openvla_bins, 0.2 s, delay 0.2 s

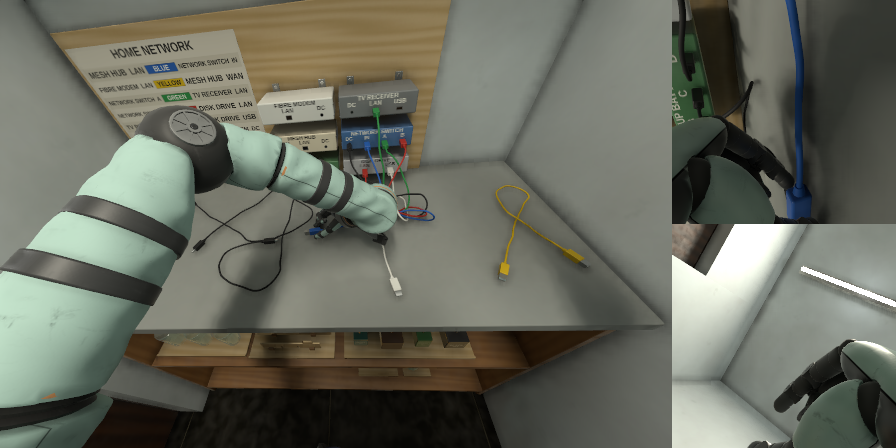R 111 -324 -42, -54 -77 33, -37 -13 -92, 16, tips 13 20 104, 12 60 105, 6 36 63. L -46 14 564, -66 59 46, 12 69 -72, 15, tips 13 -20 104, 13 -59 105, 5 -36 62. Base. Head 17 27. Camera 413, -9 -71 -70

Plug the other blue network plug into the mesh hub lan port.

128 128 128 128 128 128 51 128 128 128 128 128 128 128 128 128 128 128 128 130 130 128 35 127 124 128 128 131 128 128 128 128 128 128 128 128 128
